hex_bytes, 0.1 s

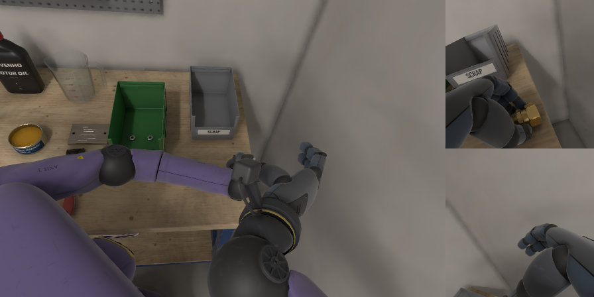R 113 331 226, -19 47 86, 98 5 19, 83, tips 17 -11 104, 26 92 107, 7 92 107. L 153 753 442, 33 93 14, 28 5 -96, 20, tips 17 -31 104, 26 -66 106, 7 -66 106. Camera 1669, 9 81 58, 99 -11 0

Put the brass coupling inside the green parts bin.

7FF8047FF8008008000008008008008008008008008008008417FA75A800800800FCB800800800800800800800800800
